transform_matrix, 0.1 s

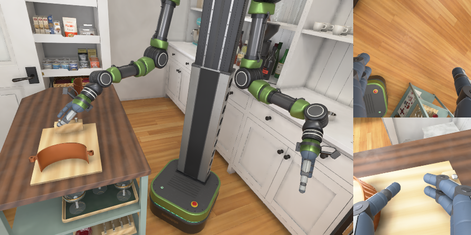R 669 -363 137, 49 -54 -69, -73 -68 2, 37, tips 0 -27 145, 12 26 147, -12 26 147. L 408 568 108, 27 20 -94, 96 -18 24, 126, tips 0 75 145, 12 -74 147, -12 -74 147. Base. Camera 1120 371 629, -78 -37 -50, -47 87 10
right matrix: 0.481 -0.729 0.487 0.669 -0.491 -0.685 -0.539 -0.363 0.727 0.020 -0.687 0.137; gripper: 0.037; thumb: 0.000 -0.027 0.145; index: 0.012 0.026 0.147; middle: -0.012 0.026 0.147
left matrix: 0.119 0.956 0.270 0.408 0.963 -0.177 0.203 0.568 0.242 0.236 -0.941 0.108; gripper: 0.126; thumb: 0.000 0.075 0.145; index: 0.012 -0.074 0.147; middle: -0.012 -0.074 0.147
base: 0.000 0.000 0.000

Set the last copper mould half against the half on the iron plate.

right matrix: 0.537 -0.609 0.584 0.714 -0.413 -0.793 -0.448 -0.315 0.736 0.000 -0.677 0.130; index: 0.012 0.027 0.146; middle: -0.012 0.027 0.147
left matrix: 0.119 0.956 0.269 0.408 0.963 -0.177 0.203 0.568 0.241 0.235 -0.941 0.108
